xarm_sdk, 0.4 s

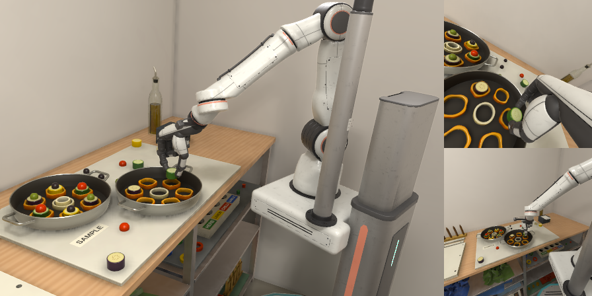R 401 341 80, 1 0 -100, 100 9 1, 19, tips 20 38 176, 21 94 177, 10 64 89, -14 61 79, -32 59 72. Base. Camera -501 1053 599, 65 -68 -35, -70 -71 8
arm.set_servo_cartesian([400.8, 341.4, 79.8, 179.6, -0.1, 95.0])
arm.set_gripper_position(120)
arm.move_thumb(20.4, 38.5, 176.3)
arm.move_index(21.1, 94.3, 177.4)
arm.move_middle(9.6, 63.8, 89.0)
arm.move_ring(-14.3, 60.9, 79.2)
arm.move_little(-31.6, 59.3, 71.9)
base.move(0.0, 0.0, 0.0)

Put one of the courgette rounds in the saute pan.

arm.set_servo_cartesian([402.0, 342.4, 68.2, 179.5, 0.0, 95.1])
arm.set_gripper_position(25)
arm.move_thumb(21.4, 46.1, 174.5)
arm.move_index(22.9, 86.8, 176.0)
arm.move_middle(9.6, 63.9, 89.0)
arm.move_ring(-14.8, 60.7, 79.4)
arm.move_little(-30.8, 59.3, 72.3)
base.move(-0.2, 0.0, 0.0)
